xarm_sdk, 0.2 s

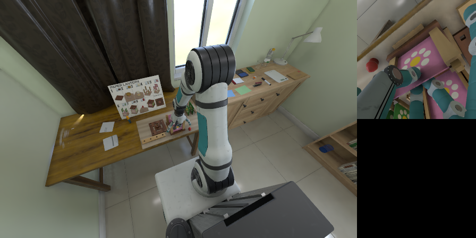R 488 -27 869, 11 1 -99, 99 -1 11, 1, tips 0 -5 145, 89 -29 145, 6 8 148, -6 8 148, -89 -29 145. Base. Head -22 53. Camera 10 159 1621, 56 -22 -80, -37 -93 0
arm.set_servo_cartesian([487.7, -26.6, 869.2, 173.9, -0.8, 89.4])
arm.set_gripper_position(4)
arm.move_thumb(0.0, -4.7, 145.5)
arm.move_index(89.0, -29.2, 145.0)
arm.move_middle(6.0, 8.3, 148.3)
arm.move_ring(-6.0, 8.4, 148.4)
arm.move_little(-89.2, -29.0, 145.2)
base.move(0.0, 0.0, 0.0)
head.move(-21.8, 53.2)

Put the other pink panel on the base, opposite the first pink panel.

arm.set_servo_cartesian([487.9, -26.4, 868.7, 173.9, -0.8, 89.4])
arm.set_gripper_position(10)
arm.move_thumb(0.0, -5.7, 145.5)
arm.move_index(89.5, -29.4, 145.0)
arm.move_middle(7.1, 8.4, 148.4)
arm.move_ring(-6.1, 9.5, 148.5)
arm.move_little(-89.1, -29.1, 145.2)
